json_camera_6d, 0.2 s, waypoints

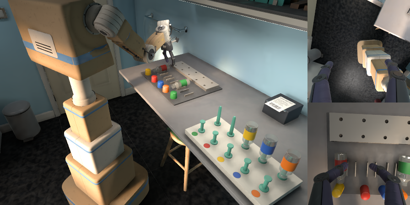R 103 -258 1376, 19 76 62, 45 49 -74, 53, tips 0 -35 146, 0 34 147. L -402 -364 1378, 4 82 57, 80 32 -52, 126, tips 0 75 146, 0 -74 147. Base. Camera 671, -4 -82 -57
{"right": {"position": [0.103, -0.258, 1.376], "rotation": [0.870, -0.427, 0.248, 0.453, 0.493, -0.742], "gripper": 0.053, "thumb": [0.000, -0.035, 0.146], "index": [0.000, 0.034, 0.147]}, "left": {"position": [-0.402, -0.364, 1.378], "rotation": [0.604, -0.470, 0.644, 0.796, 0.317, -0.516], "gripper": 0.126, "thumb": [0.000, 0.075, 0.146], "index": [0.000, -0.074, 0.147]}, "base": [0.000, 0.000, 0.000]}

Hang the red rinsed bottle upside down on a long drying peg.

{"right": {"position": [0.104, -0.257, 1.375], "rotation": [0.870, -0.426, 0.247, 0.453, 0.494, -0.742], "gripper": 0.053, "thumb": [0.000, -0.036, 0.146], "index": [0.000, 0.035, 0.147]}, "left": {"position": [-0.402, -0.364, 1.377], "rotation": [0.605, -0.471, 0.643, 0.796, 0.317, -0.516], "gripper": 0.126, "thumb": [0.000, 0.075, 0.146], "index": [0.000, -0.074, 0.147]}, "base": [0.018, 0.036, 0.000]}
